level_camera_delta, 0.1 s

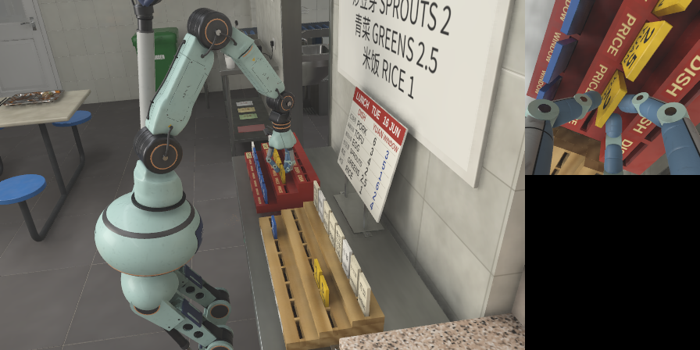R 34 700 1377, 1 100 0, 99 -1 12, 19, tips 0 -22 147, 12 8 146, -12 9 146. Base. Camera 815, -3 46 88, 100 6 0

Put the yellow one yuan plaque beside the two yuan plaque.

R502472484500500500511t500499500i506503501m494503500
